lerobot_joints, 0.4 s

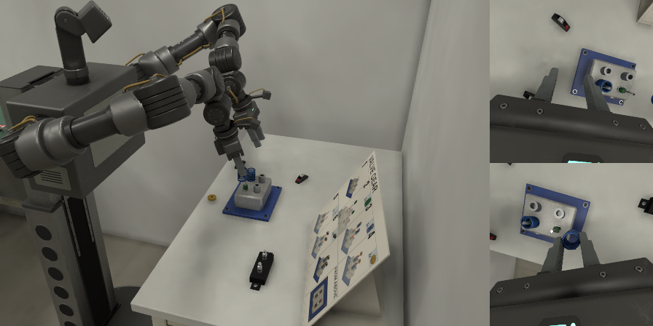R joints 114 -5 -99 95 -71 5 -16, 501 80 164, 27 15 -95, 48 -88 0, 27. L joints 125 41 -117 132 -71 -8 0, 501 278 165, 42 2 -91, 5 -100 0, 44. Torso joints 723. Base. Camera 848 -981 830, -26 83 -50, 95 30 0
{"right_j1.pos": 113.6, "right_j2.pos": -5.2, "right_j3.pos": -99.1, "right_j4.pos": 95.5, "right_j5.pos": -71.1, "right_j6.pos": 5.2, "right_j7.pos": -15.9, "right_grip.pos": 25, "left_j1.pos": 125.1, "left_j2.pos": 41.0, "left_j3.pos": -117.1, "left_j4.pos": 131.5, "left_j5.pos": -70.8, "left_j6.pos": -7.5, "left_j7.pos": 0.2, "left_grip.pos": 40, "t1.pos": 722.7, "forward.pos": 0.0, "left.pos": 0.0, "turn_left.pos": 0.0}

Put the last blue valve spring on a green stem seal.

{"right_j1.pos": 113.7, "right_j2.pos": -11.4, "right_j3.pos": -99.0, "right_j4.pos": 88.3, "right_j5.pos": -70.4, "right_j6.pos": 6.7, "right_j7.pos": -18.0, "right_grip.pos": 0, "left_j1.pos": 129.2, "left_j2.pos": 54.4, "left_j3.pos": -120.6, "left_j4.pos": 131.5, "left_j5.pos": -76.2, "left_j6.pos": -4.6, "left_j7.pos": -2.5, "left_grip.pos": 40, "t1.pos": 722.4, "forward.pos": 0.0, "left.pos": 0.0, "turn_left.pos": 0.0}
